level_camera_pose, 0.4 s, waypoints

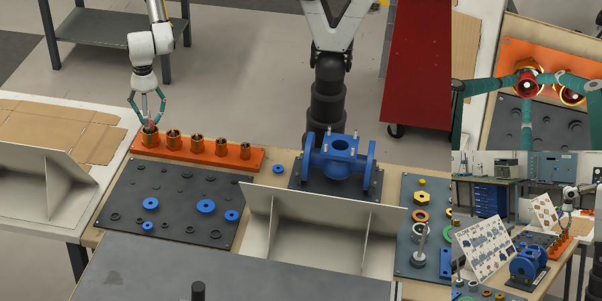R -272 1354 1736, 0 100 0, 87 0 -49, 27, tips 0 -19 198, 18 10 199, -17 10 199. Base. Camera 1445, -1 65 76, 100 2 0
R432838684500600500587500451027t500500500i500500500m500500500 B500500500

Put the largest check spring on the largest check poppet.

R432841684500600500587500451012t500511497i484491494m516491494
